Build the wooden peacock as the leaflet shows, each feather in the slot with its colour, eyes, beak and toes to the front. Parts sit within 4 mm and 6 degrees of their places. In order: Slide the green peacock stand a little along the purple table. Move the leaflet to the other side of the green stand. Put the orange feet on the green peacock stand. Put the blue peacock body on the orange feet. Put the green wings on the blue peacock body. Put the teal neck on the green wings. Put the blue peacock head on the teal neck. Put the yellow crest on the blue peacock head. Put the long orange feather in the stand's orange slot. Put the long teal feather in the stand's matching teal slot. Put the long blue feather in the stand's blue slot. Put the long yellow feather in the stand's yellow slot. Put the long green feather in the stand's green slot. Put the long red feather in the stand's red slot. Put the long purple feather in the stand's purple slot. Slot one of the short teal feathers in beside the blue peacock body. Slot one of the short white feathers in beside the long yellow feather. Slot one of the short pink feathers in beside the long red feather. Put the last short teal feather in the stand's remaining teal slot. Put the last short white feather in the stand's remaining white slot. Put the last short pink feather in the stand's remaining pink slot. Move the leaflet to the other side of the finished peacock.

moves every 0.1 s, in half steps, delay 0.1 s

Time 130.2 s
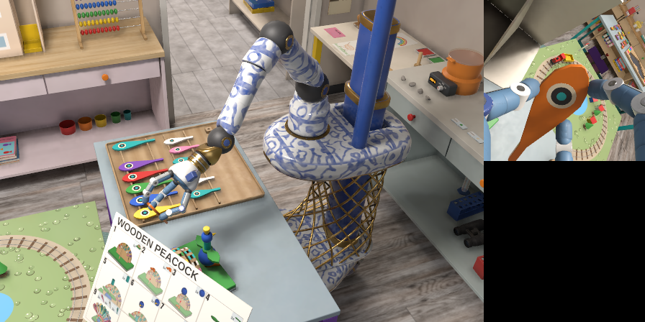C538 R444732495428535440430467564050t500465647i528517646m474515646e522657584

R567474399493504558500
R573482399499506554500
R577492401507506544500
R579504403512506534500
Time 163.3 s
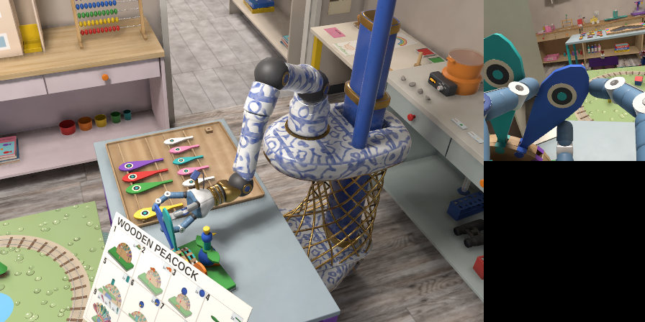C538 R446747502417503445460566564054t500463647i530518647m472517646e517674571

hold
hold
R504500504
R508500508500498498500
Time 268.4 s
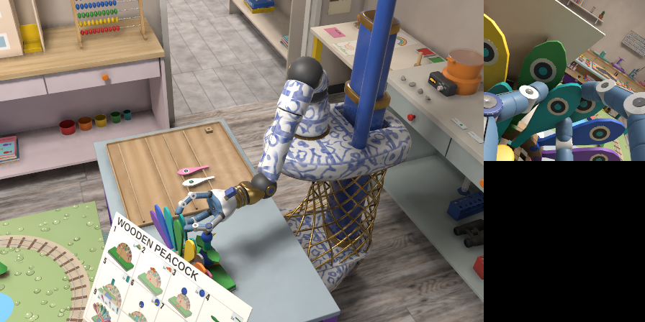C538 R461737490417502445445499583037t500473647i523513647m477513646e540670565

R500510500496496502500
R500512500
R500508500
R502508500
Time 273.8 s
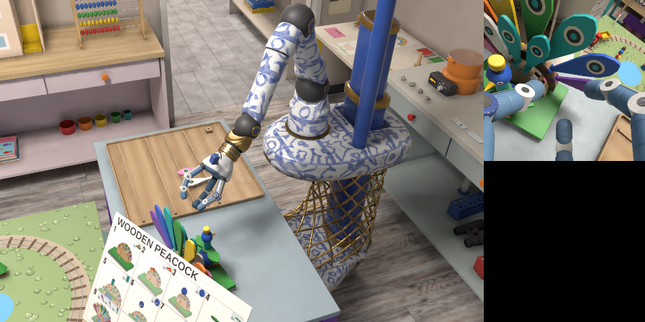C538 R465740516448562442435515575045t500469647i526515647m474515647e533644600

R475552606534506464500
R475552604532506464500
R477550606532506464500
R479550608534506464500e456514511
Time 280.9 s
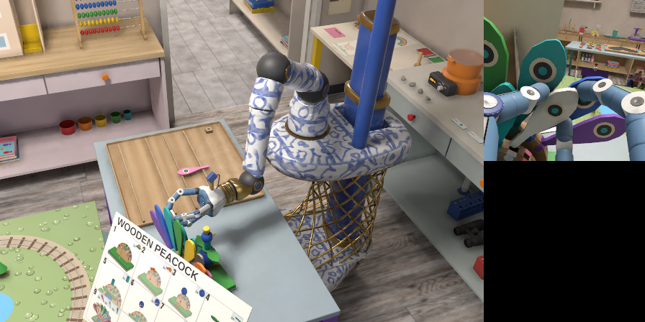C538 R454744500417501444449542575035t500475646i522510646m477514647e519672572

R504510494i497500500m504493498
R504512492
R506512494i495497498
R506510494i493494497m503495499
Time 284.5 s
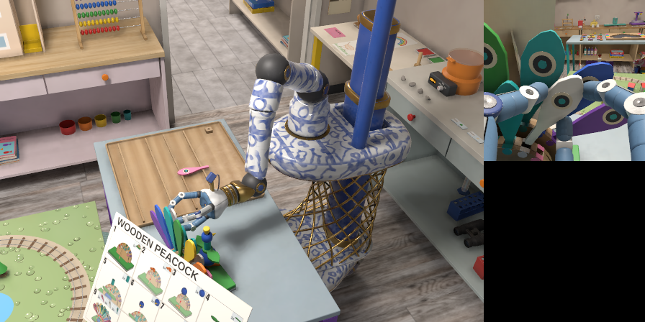C538 R455746500417504445456555571037t500474647i524514647m477513647e518672572

R502508496
R502508496
R504508496
R502506498
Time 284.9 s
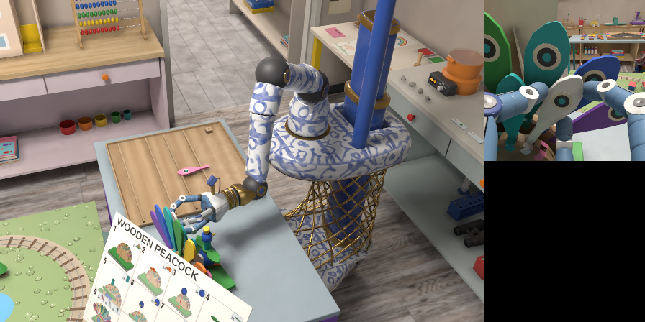C538 R456748499417504445456555571037t500474647i524514647m477513647e518674571

hold
R500500500
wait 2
R500502500
R502506498
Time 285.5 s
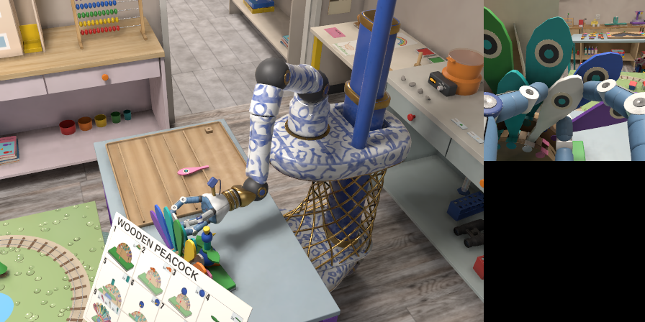C538 R456748499417504445456555571037t500474647i524514647m477513647e518675571

hold
hold
hold
Rt500505499i495495498
Rt500502499i498498499m501499499
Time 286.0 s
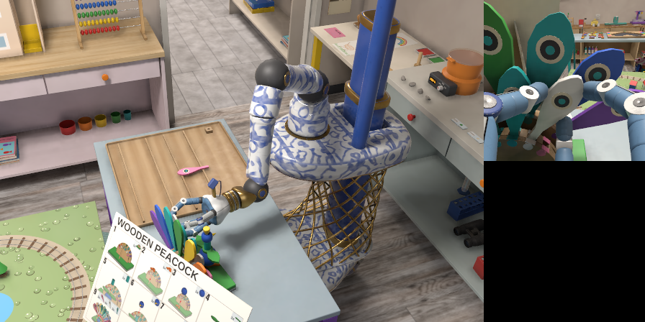C538 R456749498417504445456555571038t500474647i524514647m477513647e518675570

Rt500499500i501500500m499500500
Ri501501500m499501500
Rt500499500i502501500m498501500
Rt500498500i502501500m497501500
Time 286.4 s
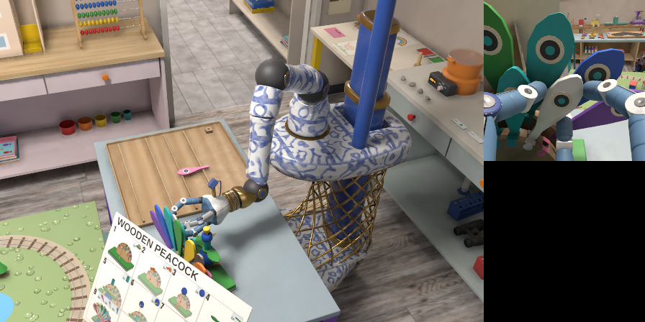C538 R456749498417504445456555571040t500472647i525515647m477514647e518675570

Rt500497500i503501500m497501500
Ri501500500m498501500
R500498500500498500500
R500496504504488494500m499501500
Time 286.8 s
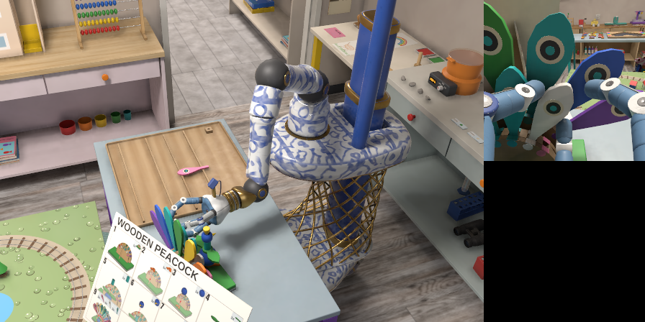C538 R456749498417504445456555571046t500469647i527516647m474515647e518675570

R502494506506478488500
R506484508508472486500t500501500
R508474506510472484500
R508468504510474486500
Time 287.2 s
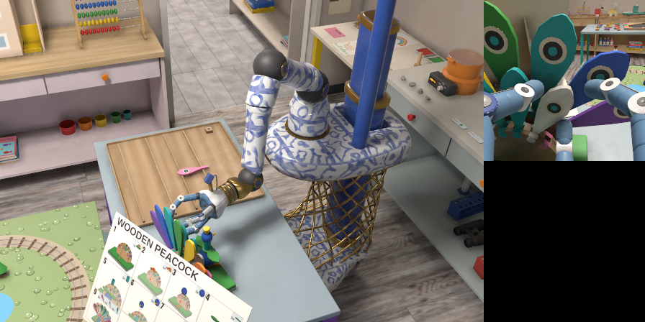C538 R457747499427513432449555566046t500469647i527515647m473516647e516666580

R508472500508480490500
R506490494504488494500
R506506490
R504510490
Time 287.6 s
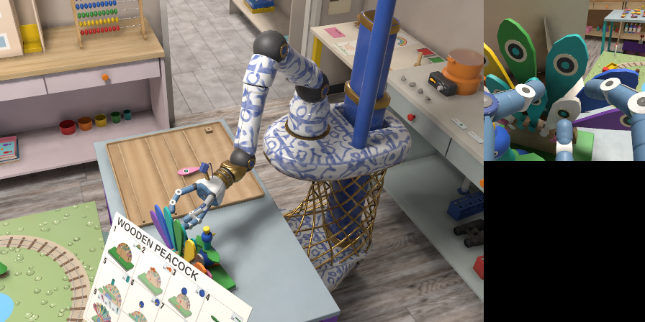C538 R459743498437521425444556562046t500470647i527515647m473516647e516661584

R506510490
R506508492
R504506494
hold
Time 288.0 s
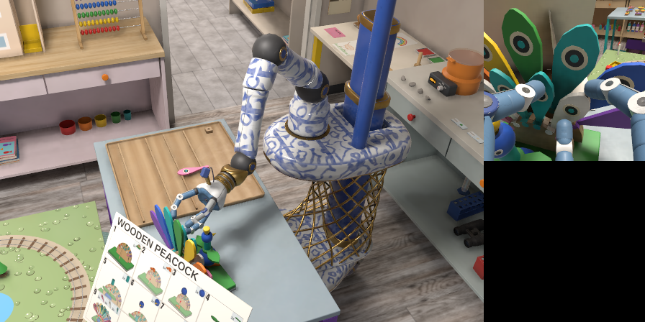C538 R460745496437521425444556562046t500470647i527515647m473516647e516663583

hold
hold
R502496506
R504492514504500498500
R508490538514500494500
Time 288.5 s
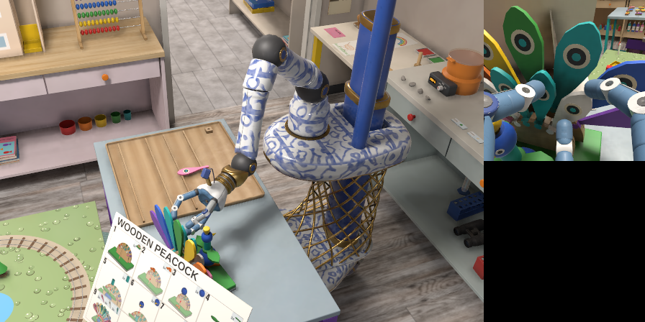C538 R461745497438521425444556562046t500470647i527515647m473516647e516661584

R509492562526502488500
R503500590540502480500
R495514610552500473500
R484526622558500469500
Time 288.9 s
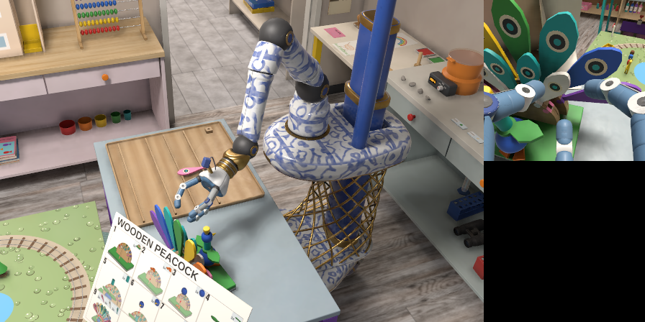C538 R462745512441544433450545574046t500470647i527515647m473516647e523649597

R476534624558498467500m501500500
R474538626554496467500
R472540628550496467500
R474540628546494467500
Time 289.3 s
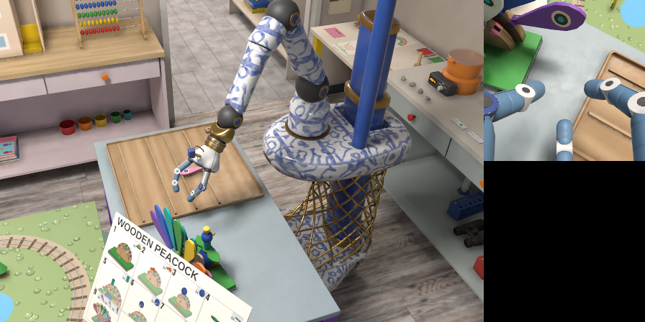C538 R458754540457579457456523587046t500470647i527515647m474516647e523644607

R474538628542492467500e458510533
R476536628538490466500
R478538630536490466500
R481536620532490470500
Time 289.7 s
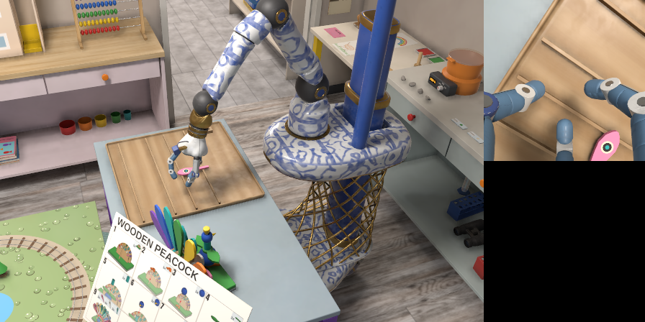C538 R454763568481596481453508588045t500470647i527515647m474516647e514647613

R483532606526490472500
R487524578518492480500
R491516550512496488500
R496508524508500494500
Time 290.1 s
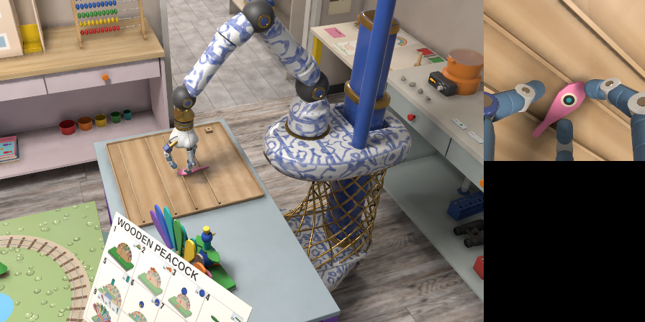C538 R451769588498600497448502586045t500470647i527515647m474516647e506652615

R498502506504500498500
R500500500
hold
Rt500498500i501501500m498500500
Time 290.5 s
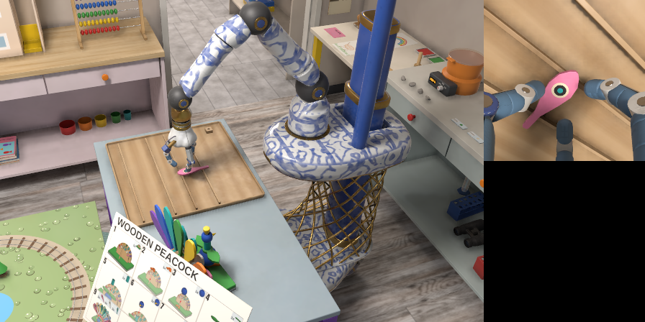C538 R451770590500600499448501586045t500470647i527515647m474516647e506652615

R500506500
R500516500
R500528500
R500534500
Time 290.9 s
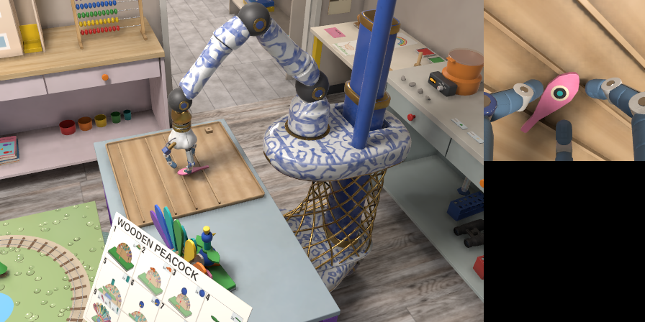C538 R451773590500600500448501586048t500468647i528516647m472516647e504654614

R500526500
R500516500
R500508500
hold
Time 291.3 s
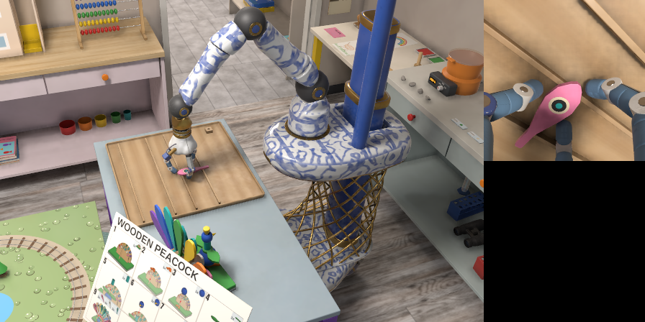C538 R451777590500600499448500586049t500468647i528516647m472516647e502656613

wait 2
Rt500506500i495497500m505498500
hold
Rt500506500i495497500m505497500
Rt500506500i495497500m505497500
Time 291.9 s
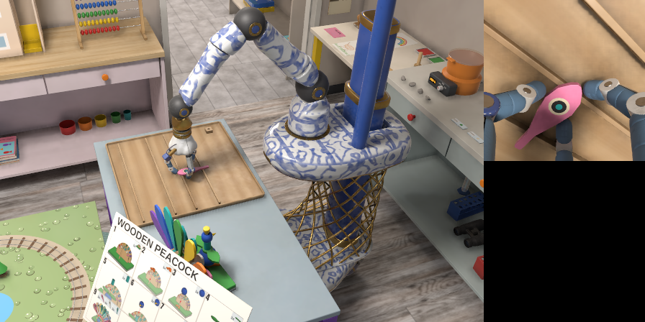C538 R451777590500600499448500586040t500473647i525514647m476514647e502656613

Rt500503499i497498499m503498499
Rt500506497i493496497m507496497
R500496502t500507497i492495496m507495496
R500492502
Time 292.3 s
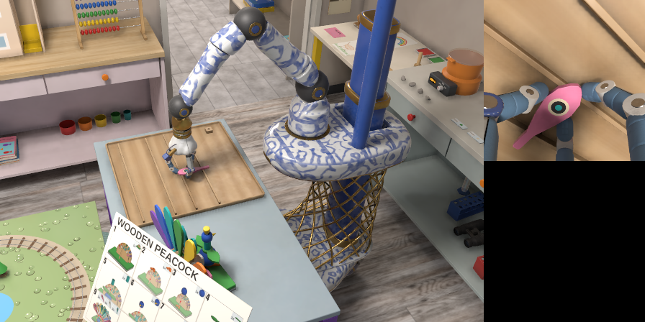C538 R451777590500600499448500586036t500474647i522513647m478514646e502656614

R500486500i495495498m505495498
R500480500i500498500
R500474500m503493498
R500470500
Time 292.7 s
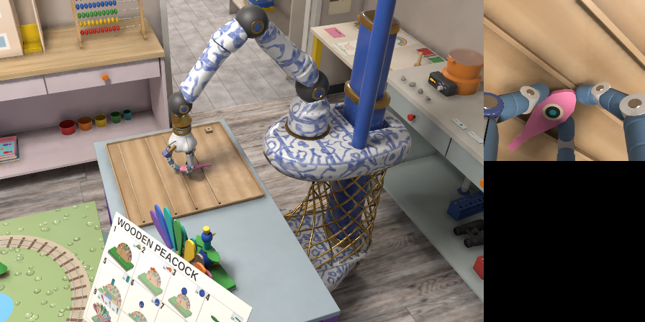C538 R451773590500600499448500586032t500475647i519510645m479515646e504654614

R500470500
R500476500m503492498
R500486500
hold
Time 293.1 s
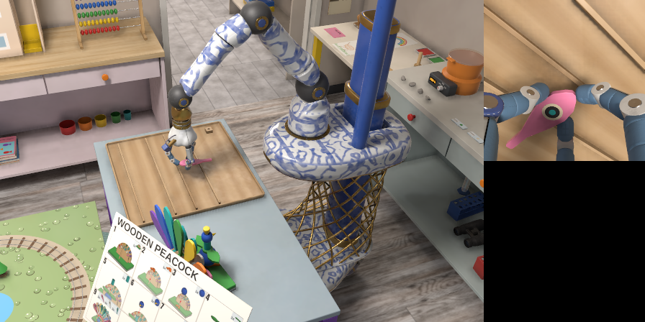C538 R451768590500600499448500586033t500474647i519510645m478514646e507652615

R500498500t500505498i501501501m503493498
Rt500504498i502502501m503494498
Ri499500499m503496498
R500498492496502504500i499500499
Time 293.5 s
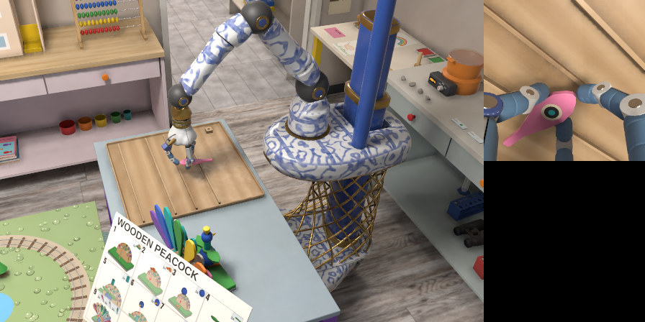C538 R451768590500600499448500586034t500474646i520511646m477513647e507651615

R498494476492508512500
R499488450484516524500
R497482422474522536500
R497478402463526546500
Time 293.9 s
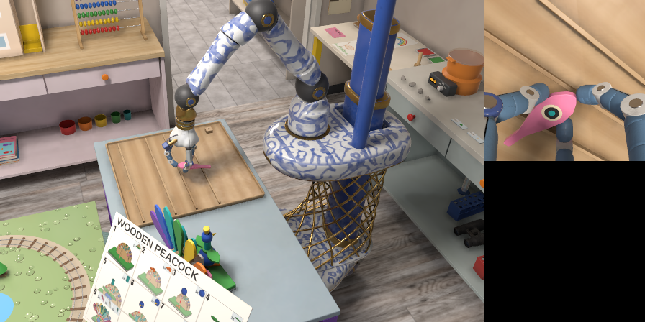C538 R450766582487599491456502590034t500475646i519511645m477514646e510649614

R497476386455528551500
R498472378449526551500i499499500m505495498
R498470376447522551500t500505499
R496470378443518549500i498499499m506494497e509524432
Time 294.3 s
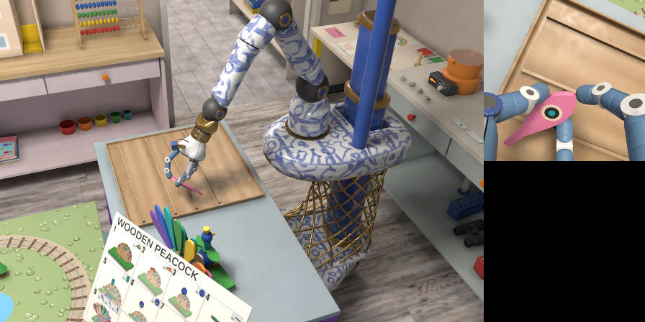C538 R448759553445575464471523593033t500475646i519511645m477514646e521646604

R498472378441514549500t500506498e489542426
R497474378439510547500i498499499e473560418
R497476380439506545500
R499480392443504541500m505494498
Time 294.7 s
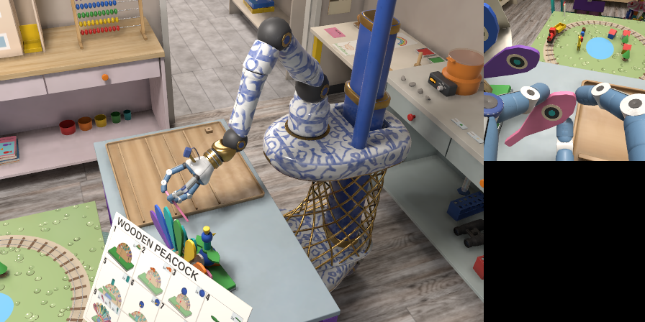C538 R446752526422532446466551579032t500475646i518511645m477514646e517658587

R501488412454502535500
R505498436468500524500
R506506462482500514500
R506506482492500506500
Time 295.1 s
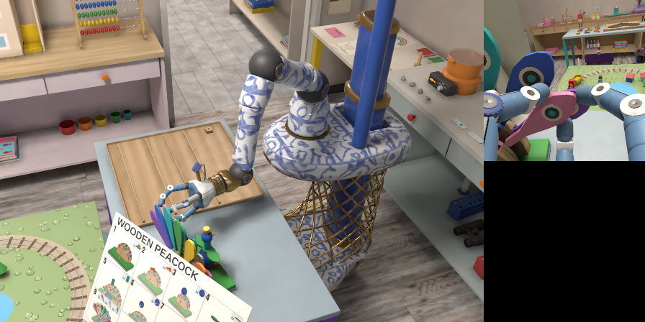C538 R447750512418503443457563565033t500475646i518511645m477514646e513673575

R504506490
hold
R502502498
hold
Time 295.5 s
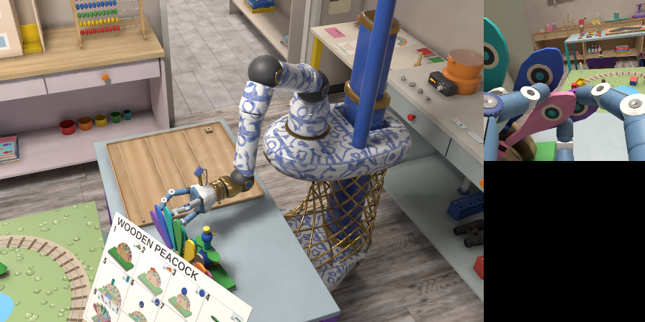C538 R447751510418502443457563564033t500475646i518511645m477514646e513674574

hold
hold
R500502498500494500500
R500504494502492500500
R500504494502494500500
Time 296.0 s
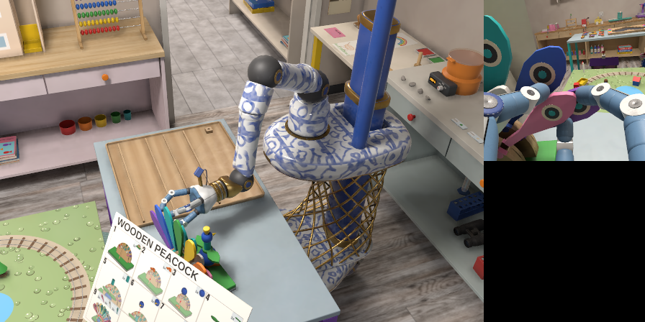C538 R447751510420502440455563563033t500475646i518511645m477514646e512675574

R504504494
R504506494
R504506494
R504504494
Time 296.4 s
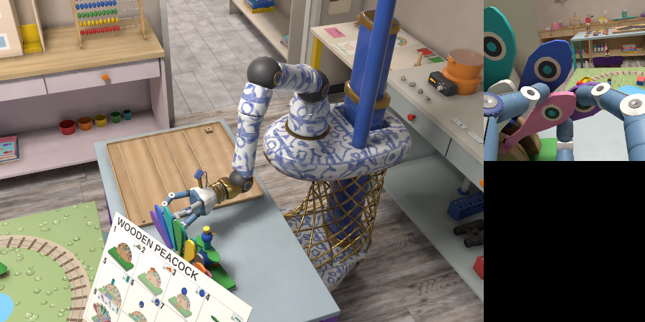C538 R448753508421502439454563563033t500475646i518511645m477514646e512676574

R504504494
hold
hold
hold
R504504494
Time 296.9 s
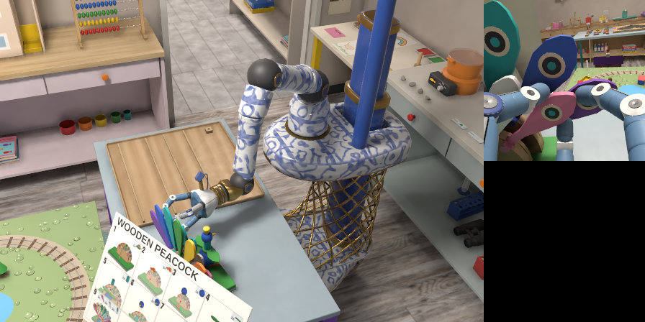C538 R449753508421502439454563563033t500475646i518511645m477514646e512676573

R508510490
R506508492
Rm505493498
hold
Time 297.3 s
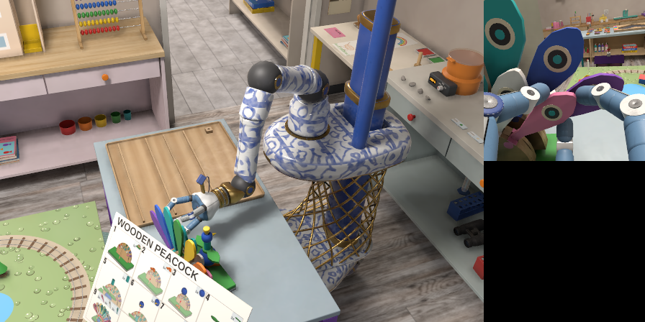C538 R450755506421502439454563563033t500475646i518511645m477514646e513678572

hold
Rt500503499i499500500m503496499
Rt500501500i499500500m501500500
Rt500499500i501500500m499501500
Rt500498500i502501500m499501500
Rt500498500i503501500m498501500
Rt500497500i503502500m497501500
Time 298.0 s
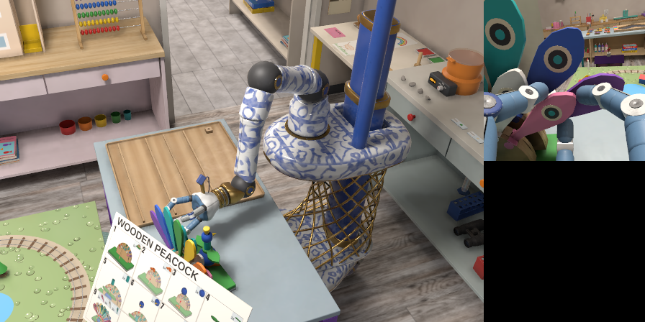C538 R450755506421502439454563563037t500473647i519512645m475515647e513678572

hold
Rt500498500i503502501m499500500
Ri504502501
Rt500499500i504502501
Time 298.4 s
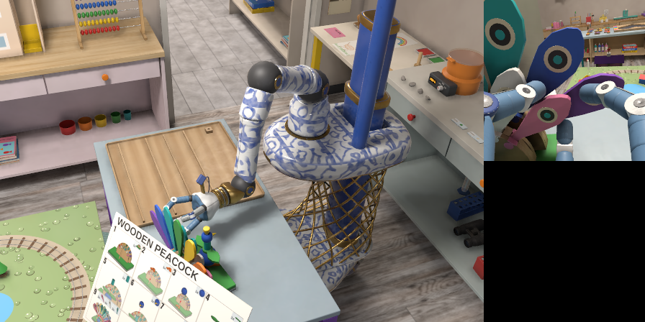C538 R450755506421502439454563563042t500470647i523514646m473516647e513678572

R500498502502494500500i503501501
R500498506506482500500i502501501e496488512
R504498510510472500500
R510496510512466500500i501500500
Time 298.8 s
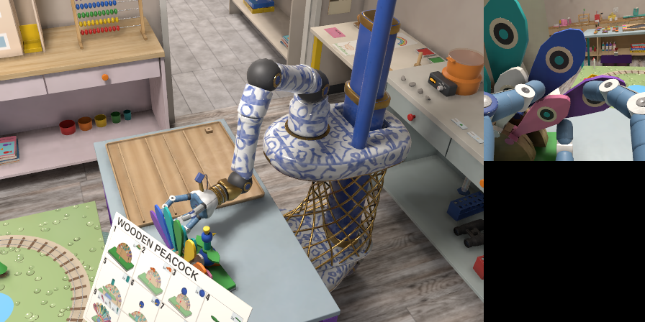C538 R450755507428505430446560560045t500470647i525515647m473516647e512675575

R510492508512468500500i501500500
R512494506510472500500
R512498500506480500500
R508502494
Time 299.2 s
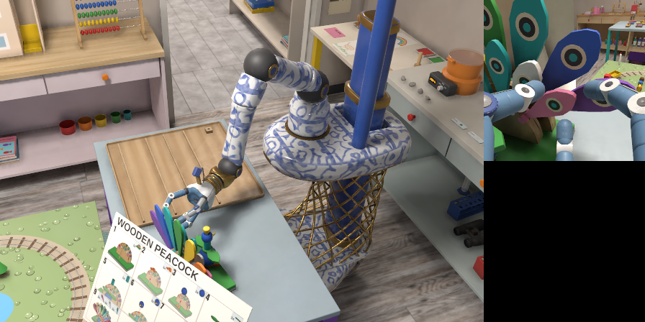C538 R453753508443510419436556552045t500470647i526515647m473516647e510672579

R506504490
R506504490
R506504492
R504504494
